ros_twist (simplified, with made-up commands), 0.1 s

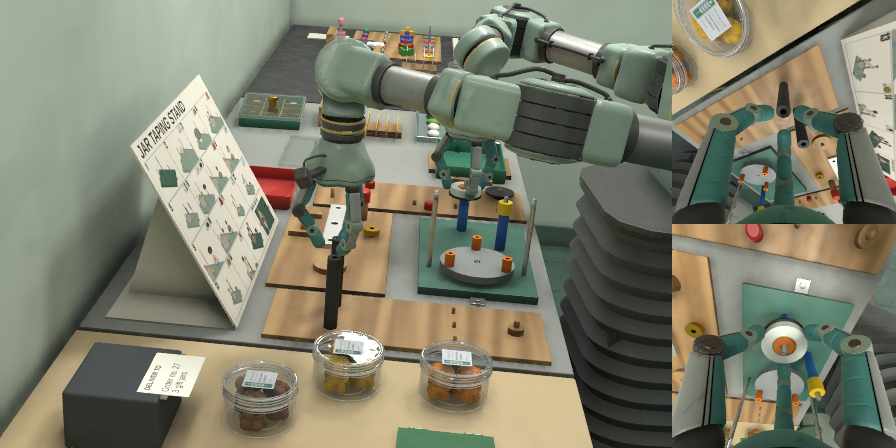R 392 -216 881, 0 0 -100, -91 42 0, 50, tips 0 -32 147, 29 16 146, -29 17 147. L 626 168 925, 0 0 -100, 100 -5 0, 28, tips 0 22 146, 19 -11 146, -19 -11 146. Base. Camera 651 1430 1462, -2 -93 -38, -100 0 6

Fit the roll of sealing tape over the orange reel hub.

right_twist: {linear: {x: 0.007, y: -0.008, z: 0.009}, angular: {x: 0.00, y: 0.00, z: 0.00}}
right_gripper: {position: 0.054}
right_thumb: {thumb_x: 0.000, thumb_y: -0.016, thumb_z: 0.000}
right_index: {index_x: 0.000, index_y: 0.000, index_z: 0.000}
right_middle: {middle_x: -0.014, middle_y: 0.003, middle_z: 0.001}
left_twist: {linear: {x: 0.000, y: 0.000, z: 0.000}, angular: {x: 0.00, y: 0.00, z: 0.00}}
left_gripper: {position: 0.028}
left_thumb: {thumb_x: 0.000, thumb_y: 0.000, thumb_z: 0.000}
left_index: {index_x: 0.000, index_y: 0.000, index_z: 0.000}
left_middle: {middle_x: 0.000, middle_y: 0.000, middle_z: 0.000}
cmd_vel: {linear: {x: 0.000, y: 0.000}, angular: {z: 0.00}}
